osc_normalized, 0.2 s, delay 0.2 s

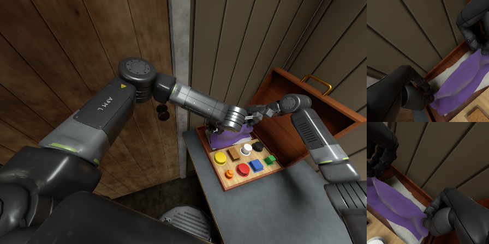R 575 -145 930, -9 6 -99, 69 72 -2, 0, tips 14 35 124, 18 49 125, 4 46 125, -13 47 122, -28 48 109. L 481 -17 935, 0 -6 -100, -90 -42 3, 5, tips 14 -38 125, 21 -51 126, 4 -65 124, -12 -52 122, -28 -54 109. Base. Head 18 48. Camera 74 23 1431, 62 21 -75, 31 -95 -1

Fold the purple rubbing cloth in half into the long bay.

[0.045, 0.031, -0.052, -0.010, 0.012, 0.001, 1.00, 0.000, 0.000, 0.000, 0.000, 0.000, 0.000, 0.000, 0.000, 0.000, 0.000, 0.000, 0.000, 0.000, 0.000, 0.000, 0.046, 0.036, -0.050, -0.010, 0.013, 0.000, 1.00, 0.000, 0.000, 0.000, 0.000, 0.000, 0.000, 0.000, 0.000, 0.000, 0.000, 0.000, 0.000, 0.000, 0.000, 0.000, 0.000, 0.000, 0.000, 0.000, 0.000]
